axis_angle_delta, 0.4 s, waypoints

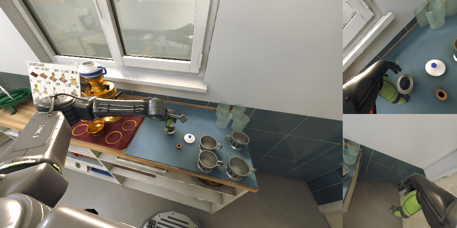R 341 -442 302, -1 -1 -100, 88 -48 0, 38, tips 15 10 124, 15 84 125, 6 43 74, -10 40 66, -22 39 60. L 499 127 72, -1 1 -100, -99 14 1, 72, tips 15 -4 125, 23 -91 125, 6 -91 125, -10 -40 66, -21 -39 60. Base. Head 14 43. Camera 101 19 544, 71 18 -68, 25 -97 0

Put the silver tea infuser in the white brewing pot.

right position: 0.0 0.0 0.0; rotation: 0.96 -0.27 0.10 0.7; gripper: 3.8; thumb: 0.0 0.0 0.0; index: 0.0 0.0 0.0; middle: 0.0 0.0 0.0; ring: 0.0 0.0 0.0; little: 0.0 0.0 0.0
left position: -0.1 -0.1 -2.1; gripper: 6.2; thumb: 0.0 -0.4 0.0; index: 0.0 0.4 0.0; middle: 0.0 0.4 0.1; ring: 0.0 0.0 0.0; little: 0.0 0.0 0.0
base: 0.0 0.1 0.0
head: -0.1 0.0
